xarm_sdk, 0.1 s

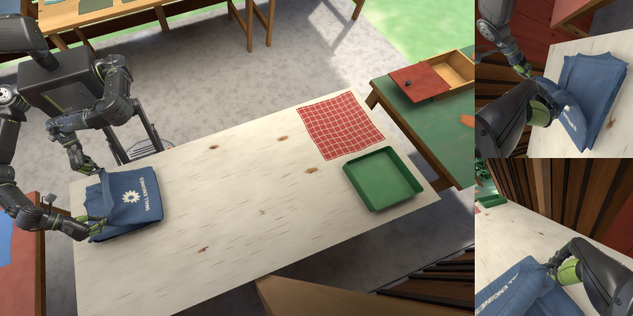R 615 -12 217, -23 53 -81, 91 41 0, 0, tips 15 37 125, 24 48 125, 6 49 125, -10 43 56, -22 42 51. L 373 -13 214, 20 45 -87, -91 42 1, 0, tips 14 -45 122, 16 -59 125, 1 -53 123, -10 -43 56, -22 -41 51. Base. Camera 979 456 1138, -42 12 -90, 35 93 -4
right.set_servo_cartesian([614.7, -12.2, 217.1, 179.8, -35.5, 114.2])
right.set_gripper_position(0)
right.move_thumb(15.1, 37.2, 124.5)
right.move_index(23.5, 48.4, 125.0)
right.move_middle(6.3, 49.5, 124.5)
right.move_ring(-9.8, 43.2, 55.7)
right.move_little(-21.8, 41.9, 51.0)
left.set_servo_cartesian([372.5, -13.3, 214.2, 179.7, 29.8, -114.8])
left.set_gripper_position(0)
left.move_thumb(14.3, -44.7, 121.7)
left.move_index(16.5, -58.7, 125.4)
left.move_middle(1.0, -53.1, 123.3)
left.move_ring(-10.0, -42.7, 55.9)
left.move_little(-21.8, -41.5, 50.7)
base.move(0.0, 0.0, 0.0)

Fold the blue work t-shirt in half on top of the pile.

right.set_servo_cartesian([615.3, -32.4, 198.3, 179.8, -35.6, 114.2])
right.move_thumb(20.8, 76.2, 102.4)
right.move_index(17.3, 31.0, 116.1)
right.move_middle(4.1, 32.9, 113.5)
right.move_ring(-9.9, 42.8, 55.7)
right.move_little(-21.1, 41.2, 51.6)
left.set_servo_cartesian([372.2, -34.1, 195.6, 179.7, 29.7, -114.8])
left.move_thumb(20.1, -73.5, 105.5)
left.move_index(19.3, -37.7, 116.4)
left.move_middle(5.1, -40.2, 115.9)
left.move_ring(-10.1, -43.0, 55.8)
left.move_little(-21.4, -41.5, 50.6)
base.move(0.0, -0.1, 0.0)
